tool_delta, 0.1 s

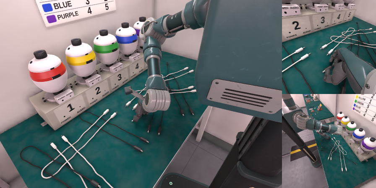R -44 521 492, -45 89 -4, 13 10 99, 15, tips 17 25 106, 17 67 108, 6 43 74, -10 40 66, -22 39 59. Base. Camera 538, -2 62 78, 100 3 0

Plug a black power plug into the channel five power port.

R504499490500500500498t500501499i500498499m500500500r500500500l500500500 B500500500
